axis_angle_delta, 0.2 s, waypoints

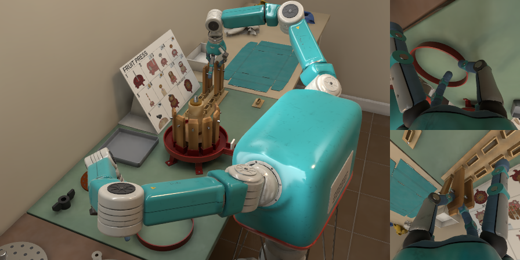R 551 -405 963, 5 -20 -98, 97 22 0, 5, tips 0 -9 122, 86 0 117, 0 10 123, -89 0 115. L 368 352 833, -29 -18 -94, 79 52 -34, 20, tips 0 17 123, 96 0 108, 0 -16 123, -93 0 111. Base. Camera -257 950 1760, 45 -67 -59, -83 -56 0

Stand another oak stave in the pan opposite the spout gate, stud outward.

right position: -0.6 3.9 1.7; rotation: 0.00 0.00 1.00 16.3; gripper: 0.0; thumb: 0.0 3.0 -2.8; index: 0.0 0.0 0.0; middle: 0.0 -4.1 -4.6; ring: 0.5 0.0 0.3
left position: 0.0 0.0 0.0; rotation: -0.99 0.13 0.06 0.1; gripper: 2.0; thumb: 0.0 0.0 0.0; index: 0.0 0.0 0.0; middle: 0.0 0.0 0.0; ring: -0.4 0.0 -0.3
base: 0.0 0.0 0.0
